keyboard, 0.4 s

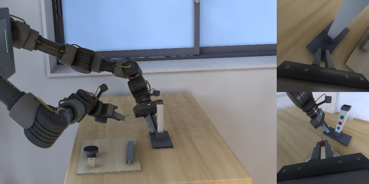R -90 505 1577, 64 50 59, 74 -18 -65, 14. L 52 590 1664, 32 82 -48, -83 0 -55, 14. Base. Camera 1367, -1 25 97, 100 3 0

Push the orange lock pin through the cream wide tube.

R> d15 f1 w9 i12 e10 j6 x14
